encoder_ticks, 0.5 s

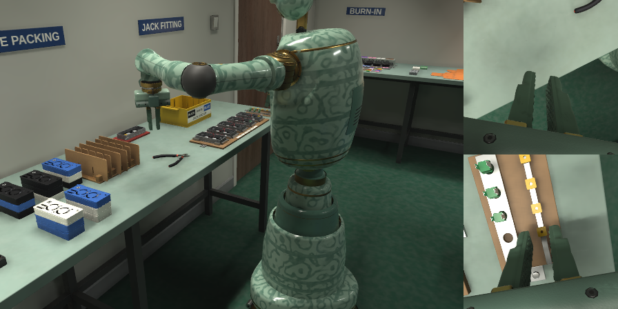R joints 76 92 -93 104 -117 59 3, 403 -525 49, 26 -1 -96, -4 -100 0, 19. L joints 110 75 -99 107 -123 110 -50, 442 410 193, 1 0 -100, -72 -70 -1, 13. Torso joints 302. Base. Camera -357 1397 607, 42 -82 -38, -89 -46 0
2913,3099,992,3237,719,2719,2080,19,3296,2906,920,3269,652,3299,1484,13,302,0,0,2048

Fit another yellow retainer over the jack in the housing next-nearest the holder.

2885,3076,973,3212,719,2662,2109,19,3296,2906,920,3269,652,3299,1483,13,302,0,0,2048
